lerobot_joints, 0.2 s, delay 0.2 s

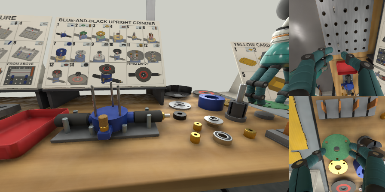R joints 106 103 -87 114 101 -78 -56, 434 -398 58, -1 0 -100, 2 100 0, 59, tips 0 -37 145, 12 39 146, -12 39 146. L joints 110 118 -71 113 -68 98 13, 373 452 195, 0 0 -100, 98 -18 0, 19, tips 0 19 145, 12 -18 146, -12 -18 147. Torso joints 394. Base. Head -6 16. Camera 190 -10 147, 96 -10 -27, -11 -99 0
{"right_j1.pos": 106.2, "right_j2.pos": 102.6, "right_j3.pos": -86.6, "right_j4.pos": 113.5, "right_j5.pos": 101.1, "right_j6.pos": -77.8, "right_j7.pos": -55.7, "right_grip.pos": 47, "right_thumb_x.pos": 0.0, "right_thumb_y.pos": -37.1, "right_thumb_z.pos": 145.2, "right_index_x.pos": 11.5, "right_index_y.pos": 38.8, "right_index_z.pos": 146.2, "right_middle_x.pos": -11.5, "right_middle_y.pos": 38.9, "right_middle_z.pos": 146.1, "left_j1.pos": 110.4, "left_j2.pos": 118.0, "left_j3.pos": -70.5, "left_j4.pos": 113.0, "left_j5.pos": -68.4, "left_j6.pos": 98.2, "left_j7.pos": 12.9, "left_grip.pos": 15, "left_thumb_x.pos": 0.0, "left_thumb_y.pos": 18.6, "left_thumb_z.pos": 145.1, "left_index_x.pos": 11.5, "left_index_y.pos": -17.7, "left_index_z.pos": 146.5, "left_middle_x.pos": -11.5, "left_middle_y.pos": -17.7, "left_middle_z.pos": 146.7, "t1.pos": 394.3, "forward.pos": 0.0, "left.pos": 0.0, "turn_left.pos": 0.0, "pan.pos": -6.1, "tilt.pos": 15.8}

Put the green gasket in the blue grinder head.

{"right_j1.pos": 112.2, "right_j2.pos": 103.7, "right_j3.pos": -79.5, "right_j4.pos": 115.9, "right_j5.pos": 106.5, "right_j6.pos": -88.6, "right_j7.pos": -51.6, "right_grip.pos": 35, "right_thumb_x.pos": 0.0, "right_thumb_y.pos": -26.3, "right_thumb_z.pos": 143.3, "right_index_x.pos": 11.5, "right_index_y.pos": 31.7, "right_index_z.pos": 145.4, "right_middle_x.pos": -11.5, "right_middle_y.pos": 31.8, "right_middle_z.pos": 145.3, "left_j1.pos": 110.3, "left_j2.pos": 118.0, "left_j3.pos": -70.6, "left_j4.pos": 113.0, "left_j5.pos": -68.4, "left_j6.pos": 98.2, "left_j7.pos": 12.9, "left_grip.pos": 15, "left_thumb_x.pos": 0.0, "left_thumb_y.pos": 19.5, "left_thumb_z.pos": 145.1, "left_index_x.pos": 11.5, "left_index_y.pos": -18.5, "left_index_z.pos": 146.5, "left_middle_x.pos": -11.5, "left_middle_y.pos": -17.6, "left_middle_z.pos": 146.8, "t1.pos": 394.4, "forward.pos": 0.0, "left.pos": -0.1, "turn_left.pos": 0.0, "pan.pos": -6.2, "tilt.pos": 15.8}
